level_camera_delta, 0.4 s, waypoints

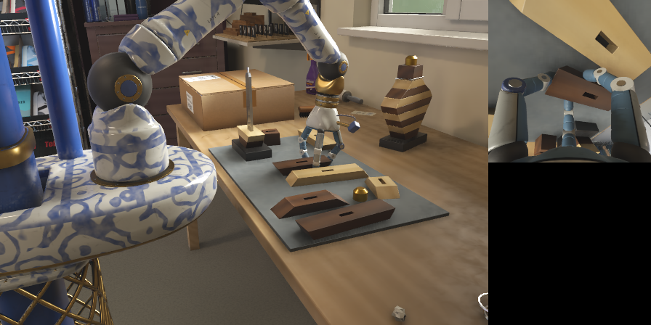R 178 403 1044, -14 99 -4, -96 -15 -25, 49, tips 0 -31 145, 30 15 146, -30 15 146. Base. Camera 431, -2 36 93, 100 4 0

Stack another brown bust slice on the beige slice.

R500460500500500500485t500511496i479492492m520491492 B500500500
